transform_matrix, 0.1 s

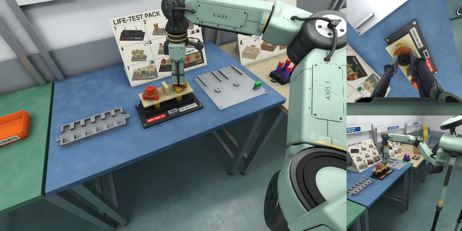R 748 14 122, 0 0 -100, -86 50 0, 27. Base. Camera 236 232 517, 63 -22 -74, -39 -92 -5
matrix: -0.505 -0.863 0.000 0.748 -0.863 0.505 -0.002 0.014 0.002 -0.001 -1.000 0.122; gripper: 0.027
base: 0.000 0.000 0.000

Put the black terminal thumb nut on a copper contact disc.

matrix: -0.505 -0.863 0.000 0.748 -0.863 0.505 -0.002 0.014 0.002 -0.001 -1.000 0.121; gripper: 0.037
